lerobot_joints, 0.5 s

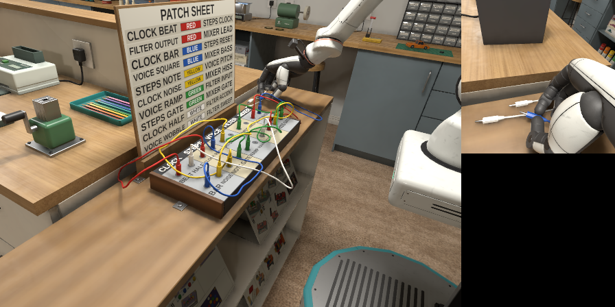R joints 26 24 120 -61 -18 92, 651 -172 19, 25 34 -91, 82 -57 1, 0, tips 24 53 154, 26 78 157, 9 62 95, -14 58 85, -31 58 77. Torso joints 459. Base. Camera 245 830 421, 40 -76 -51, -87 -50 6
{"j1.pos": 26.0, "j2.pos": 24.1, "j3.pos": 120.0, "j4.pos": -61.1, "j5.pos": -17.6, "j6.pos": 91.7, "grip.pos": 0, "thumb_x.pos": 24.1, "thumb_y.pos": 52.9, "thumb_z.pos": 154.4, "index_x.pos": 26.3, "index_y.pos": 77.9, "index_z.pos": 156.7, "middle_x.pos": 9.1, "middle_y.pos": 62.3, "middle_z.pos": 95.2, "ring_x.pos": -14.3, "ring_y.pos": 58.2, "ring_z.pos": 84.8, "little_x.pos": -30.6, "little_y.pos": 57.7, "little_z.pos": 76.5, "t1.pos": 459.1, "forward.pos": 0.0, "left.pos": 0.0, "turn_left.pos": 0.0}

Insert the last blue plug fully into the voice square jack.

{"j1.pos": 26.8, "j2.pos": 23.0, "j3.pos": 120.1, "j4.pos": -66.2, "j5.pos": -17.7, "j6.pos": 96.4, "grip.pos": 0, "thumb_x.pos": 24.3, "thumb_y.pos": 55.1, "thumb_z.pos": 153.3, "index_x.pos": 26.6, "index_y.pos": 75.4, "index_z.pos": 155.1, "middle_x.pos": 9.1, "middle_y.pos": 61.8, "middle_z.pos": 95.6, "ring_x.pos": -14.2, "ring_y.pos": 59.3, "ring_z.pos": 85.5, "little_x.pos": -29.5, "little_y.pos": 56.8, "little_z.pos": 77.5, "t1.pos": 459.1, "forward.pos": 0.1, "left.pos": 0.1, "turn_left.pos": 0.0}
